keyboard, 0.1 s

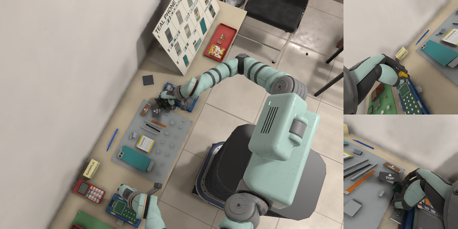R -42 1259 425, -22 91 -36, -89 -4 46, 12, tips 15 21 91, 15 56 92, 6 37 57. L -163 1137 41, 0 100 0, 90 0 -43, 4, tips 12 -31 105, 22 -48 106, 4 -47 105. Base. Camera 1257, 0 96 29, 100 0 0

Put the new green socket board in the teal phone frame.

R> r3 x4 L> x4 middle 0 -1 1
